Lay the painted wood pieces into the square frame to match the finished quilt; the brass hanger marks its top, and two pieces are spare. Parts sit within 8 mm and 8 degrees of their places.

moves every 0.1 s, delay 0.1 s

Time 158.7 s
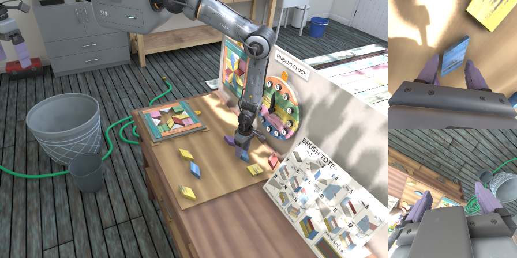C539 R363605455500600500409500541094e338526526 L560753510501600500431500428056e559608501

hold
L501500500500500500472
Le498501497
hold
hold
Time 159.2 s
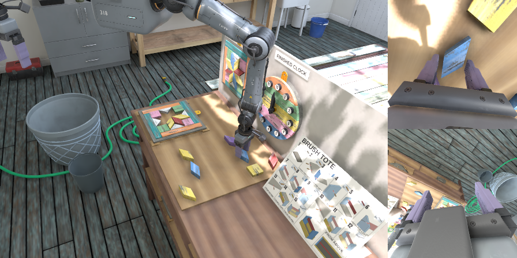C539 R363605455500600500409500541094e338526526 L560753510500600500431500428050e558608501

hold
hold
L500500500
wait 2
L500494500
L499486501
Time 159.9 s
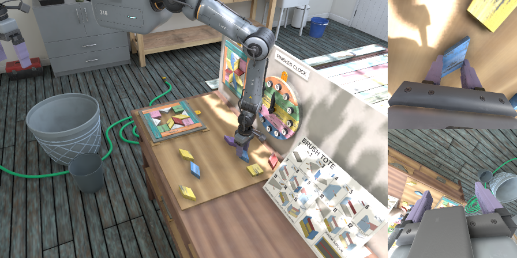C539 R362605456500600500409500541094e338526526 L560752510500600500431500428039e559607501

L497475502
L492467508
L479469521500505500500
L465477536500511501500
L454488545500518501500
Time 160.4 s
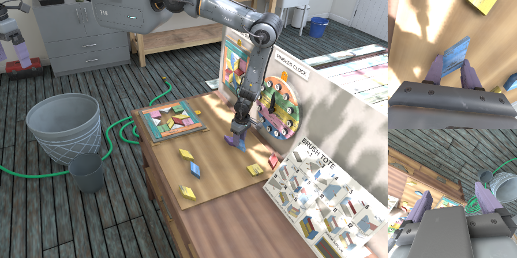C539 R363605455500600500409500541094e338526526 L551738519500600500425500434039e562595500

L451496548500523500500
L449501550500525500500
L450502550500526500500
L451501550500526500500e488541512
L450501549500526501500e484544514
